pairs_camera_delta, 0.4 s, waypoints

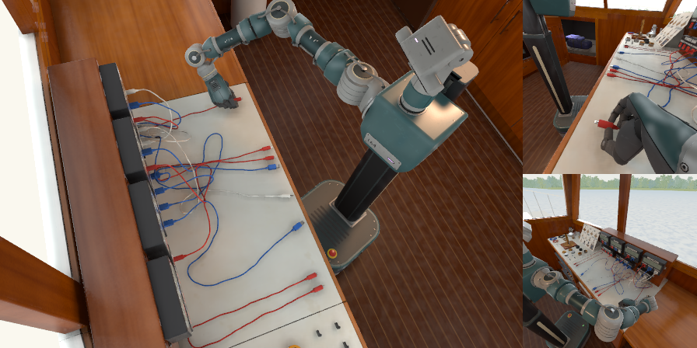R -95 -270 1422, 45 30 84, 28 85 -45, 2, tips 18 34 106, 18 57 108, 6 44 70, -10 40 62, -21 39 56. Base. Camera 1985, 8 -46 -89

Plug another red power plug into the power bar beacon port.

position x=-4 y=+29 z=-79 rotation rx=+0.7 ry=-14.8 rz=-21.6 grip=-2 thumb thumb_x=+0 thumb_y=+5 thumb_z=-2 index index_x=+1 index_y=-5 index_z=-2 middle middle_x=+0 middle_y=+0 middle_z=-4 ring ring_x=+0 ring_y=+0 ring_z=-4 little little_x=+0 little_y=+0 little_z=-3 | base forward=+0 left=+0 turn_left=+0.0
